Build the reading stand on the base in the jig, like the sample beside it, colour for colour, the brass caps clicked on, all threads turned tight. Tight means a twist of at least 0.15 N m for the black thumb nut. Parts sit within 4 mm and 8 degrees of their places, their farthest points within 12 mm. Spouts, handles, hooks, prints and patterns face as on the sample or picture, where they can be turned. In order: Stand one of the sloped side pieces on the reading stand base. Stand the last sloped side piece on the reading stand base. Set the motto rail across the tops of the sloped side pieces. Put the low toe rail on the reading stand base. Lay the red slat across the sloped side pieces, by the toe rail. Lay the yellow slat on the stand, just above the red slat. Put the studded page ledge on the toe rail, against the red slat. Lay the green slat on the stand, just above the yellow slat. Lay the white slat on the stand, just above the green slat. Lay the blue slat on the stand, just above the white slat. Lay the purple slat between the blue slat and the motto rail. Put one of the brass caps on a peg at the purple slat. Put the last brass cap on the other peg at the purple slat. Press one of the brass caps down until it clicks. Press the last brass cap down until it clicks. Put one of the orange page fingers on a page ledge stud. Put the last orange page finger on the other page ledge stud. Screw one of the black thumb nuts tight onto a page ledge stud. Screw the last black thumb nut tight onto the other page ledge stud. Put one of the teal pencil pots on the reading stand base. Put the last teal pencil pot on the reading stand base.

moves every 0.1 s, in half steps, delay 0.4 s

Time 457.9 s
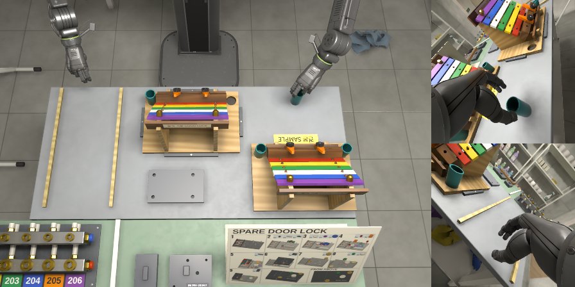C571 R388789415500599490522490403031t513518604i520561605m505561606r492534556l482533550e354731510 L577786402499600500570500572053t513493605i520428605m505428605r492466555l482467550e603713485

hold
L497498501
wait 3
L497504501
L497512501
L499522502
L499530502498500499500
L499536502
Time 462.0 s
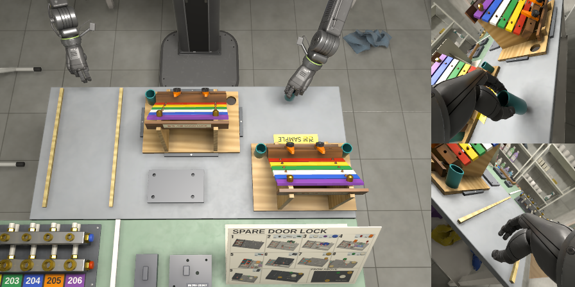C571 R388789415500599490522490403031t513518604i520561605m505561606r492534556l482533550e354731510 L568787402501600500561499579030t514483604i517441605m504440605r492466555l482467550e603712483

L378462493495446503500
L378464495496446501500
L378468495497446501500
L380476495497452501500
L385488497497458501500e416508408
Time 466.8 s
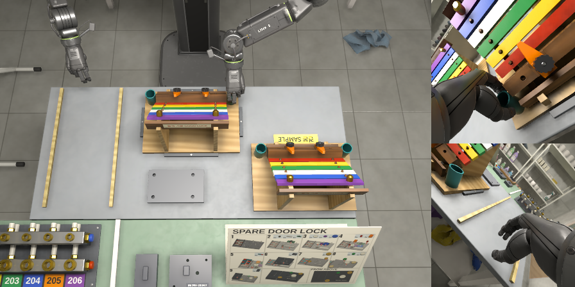C571 R387789415500599490521490403031t513518604i520561605m505561606r492534556l482533550e354731510 L516795399505600498495502600035t514485604i517438605m504437605r492466555l482467550e577720451

L553432538
L553440538
L546450533
L533466523
L520478515
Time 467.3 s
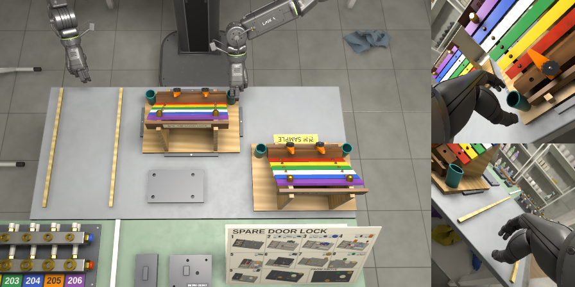C571 R387789415500599490522490403031t513518604i520561605m505561606r492534556l482533550e354731510 L519786402505600498495503600059t513496604i519425605m505425605r492466555l482467550e582715454

L510488507
hold
L503496503
hold
hold
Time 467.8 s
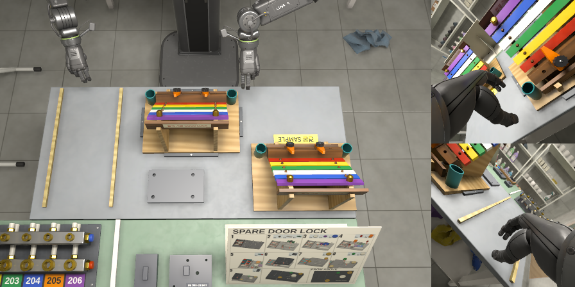C571 R387789415500599490522490403031t513518604i520561605m505561606r492534556l482533550e354731510 L527777407505600498495503600060t513497604i520424605m505424605r492466555l482467550e590710462

hold
hold
hold
hold
hold
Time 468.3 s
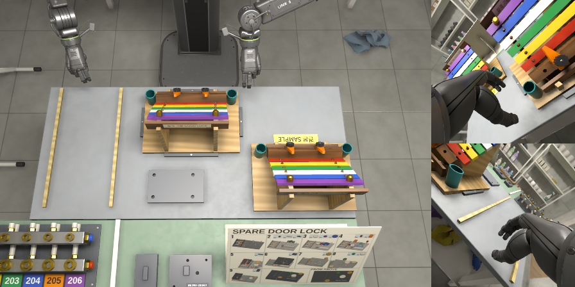C571 R387789415500599490521490403031t513518604i520561605m505561606r492534556l482533550e354731510 L528776408505600498495502600060t513497604i520424605m505424605r492466555l482467550e591710463

hold
hold
hold
hold
hold
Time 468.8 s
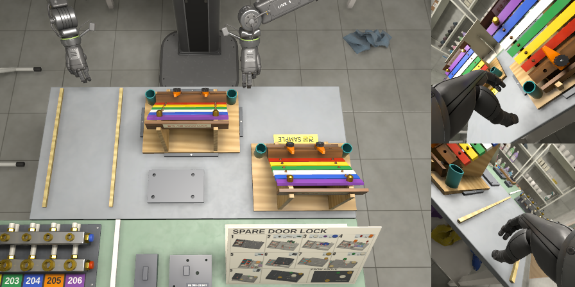C571 R387789415500599490521490403031t513518604i520561605m505561606r492534556l482533550e354731510 L528776408505600498495502600060t513497604i520424605m505424605r492466555l482467550e591710463

done
